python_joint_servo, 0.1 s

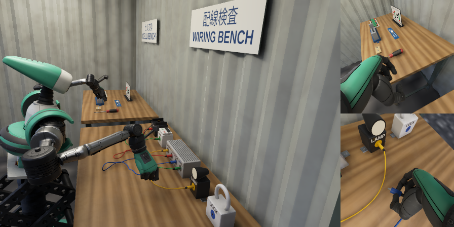R joints 96 109 -75 122 -104 87 -80, 392 -490 70, 17 33 -93, 15 -94 -31, 2, tips 20 34 106, 18 57 108, 7 45 63, -10 43 56, -22 42 51. L joints 150 85 -118 121 -119 92 -70, 513 406 172, 40 -15 -90, -34 -94 0, 15, tips 17 -26 107, 17 -68 108, 6 -44 74, -10 -40 66, -21 -39 59. Torso joints 175. Base. Camera -32 -1244 625, 54 79 -30, 84 -55 5
right.servo_j([1.672, 1.899, -1.312, 2.130, -1.815, 1.526, -1.394])
right.gripper.move(0.002)
right.move_thumb(0.020, 0.034, 0.106)
right.move_index(0.018, 0.057, 0.108)
right.move_middle(0.007, 0.045, 0.063)
right.move_ring(-0.010, 0.043, 0.056)
right.move_little(-0.022, 0.042, 0.051)
left.servo_j([2.617, 1.477, -2.066, 2.117, -2.075, 1.608, -1.224])
left.gripper.move(0.015)
left.move_thumb(0.017, -0.026, 0.107)
left.move_index(0.017, -0.068, 0.108)
left.move_middle(0.006, -0.044, 0.074)
left.move_ring(-0.010, -0.040, 0.066)
left.move_little(-0.021, -0.039, 0.059)
torso.move(0.175)
base.move(0.000, 0.000, 0.000)

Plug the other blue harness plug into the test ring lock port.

right.servo_j([1.644, 1.925, -1.331, 2.035, -1.893, 1.452, -1.394])
right.gripper.move(0.000)
right.move_thumb(0.020, 0.043, 0.101)
right.move_index(0.020, 0.048, 0.103)
right.move_middle(0.007, 0.044, 0.063)
right.move_ring(-0.010, 0.042, 0.056)
right.move_little(-0.022, 0.041, 0.051)
left.move_middle(0.006, -0.044, 0.073)
